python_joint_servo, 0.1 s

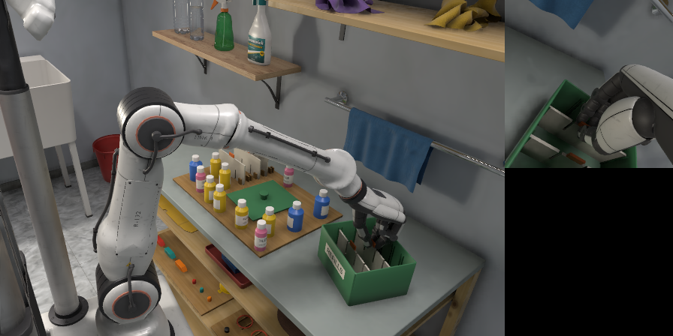R joints 7 6 112 -19 24 9, 668 -75 96, 8 -4 -100, 97 -22 9, 0, tips 21 57 176, 33 77 178, 9 77 177, -14 61 79, -31 60 72. Torso joints 343. Base. Camera -40 -658 787, 44 75 -50, 88 -48 4
arm.servo_j([0.127, 0.098, 1.957, -0.326, 0.420, 0.163])
arm.gripper.move(0.000)
arm.move_thumb(0.021, 0.057, 0.176)
arm.move_index(0.033, 0.077, 0.178)
arm.move_middle(0.009, 0.077, 0.177)
arm.move_ring(-0.014, 0.061, 0.079)
arm.move_little(-0.031, 0.060, 0.072)
torso.move(0.343)
base.move(0.000, 0.000, 0.000)

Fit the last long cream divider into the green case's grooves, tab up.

arm.servo_j([0.129, 0.099, 1.953, -0.323, 0.426, 0.153])
arm.move_thumb(0.021, 0.056, 0.176)
arm.move_index(0.033, 0.078, 0.178)
arm.move_middle(0.009, 0.078, 0.177)
